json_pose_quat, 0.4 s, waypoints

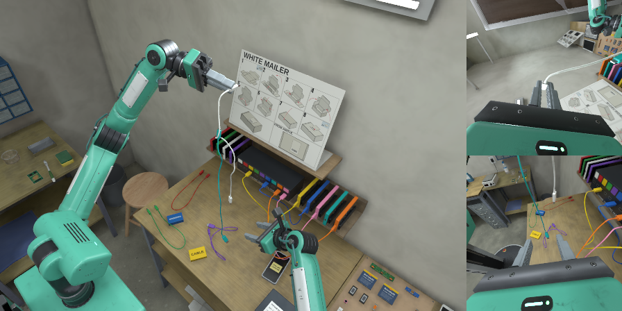R 560 -169 324, 0 83 -55, 100 0 0, 51. L 589 -36 814, 26 -95 -20, 32 27 -91, 11. Base. Camera 72 -541 1256, 52 50 -69, 69 -73 -1
{"right": {"position": [0.560, -0.169, 0.324], "rotation": [0.334, -0.622, -0.624, -0.335], "gripper": 0.051}, "left": {"position": [0.589, -0.036, 0.814], "rotation": [0.203, 0.047, 0.772, -0.601], "gripper": 0.011}, "base": [0.000, 0.000, 0.000]}

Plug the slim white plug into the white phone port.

{"left": {"position": [0.589, -0.034, 0.814], "gripper": 0.000}}
